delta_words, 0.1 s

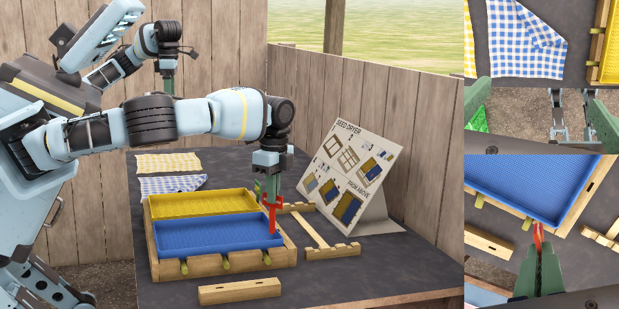R 99 418 1081, 1 100 -2, 59 1 81, 3. L -205 257 1590, 0 100 0, 3 0 -100, 110. Base. Camera 600, 0 28 96, 100 -1 0

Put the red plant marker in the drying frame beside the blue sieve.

R right 7 away 24 cw 10 close 3 L right 0
